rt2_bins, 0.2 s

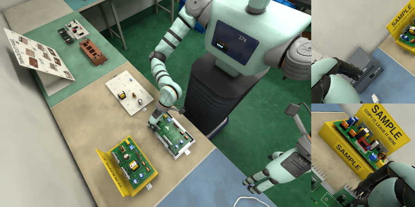R 521 -1 86, 5 0 -100, 100 1 5, 6, tips 12 29 105, 18 48 106, 3 49 105. L 442 348 346, 0 0 -100, -100 0 0, 81, tips 13 10 103, 18 -89 104, 3 -90 105. Base. Camera 645 225 767, -26 -41 -87, -78 62 -7

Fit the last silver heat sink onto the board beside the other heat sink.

0 127 130 117 128 128 128 255 128 128 128 128 128 128 128 128 128 128 128 128 128 128 128 0 128 128 128 128 128 128 128 128 128 128 128 128
